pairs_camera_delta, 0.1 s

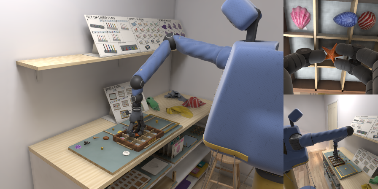R -41 269 1517, -4 95 30, 62 -21 76, 16, tips 0 -21 158, 15 18 160, -15 18 160. Base. Camera 772, 3 -95 -30

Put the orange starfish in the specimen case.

position x=+0 y=+0 z=+0 grip=-15 thumb thumb_x=+0 thumb_y=+2 thumb_z=-1 index index_x=+0 index_y=-2 index_z=+0 middle middle_x=+0 middle_y=-3 middle_z=-1 | base forward=+0 left=+0 turn_left=+0.0
